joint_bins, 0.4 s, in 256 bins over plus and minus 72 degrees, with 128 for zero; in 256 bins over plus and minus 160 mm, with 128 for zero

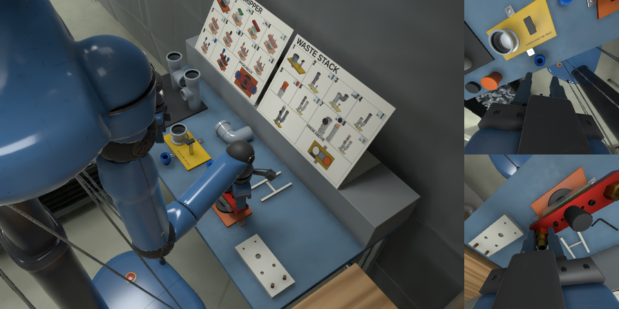R joints -7 -6 103 0 -97 -139, 396 -176 114, 0 0 -100, 55 83 0, 26. L joints -8 -10 115 0 -105 -37, 367 173 161, 0 0 -100, -71 -71 0, 39. Torso joints 795. Base. Camera -120 -689 1204, 44 47 -77, 72 -69 0

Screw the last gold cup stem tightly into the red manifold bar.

128 128 128 128 128 220 0 128 128 128 128 128 128 105 128 128 128 128
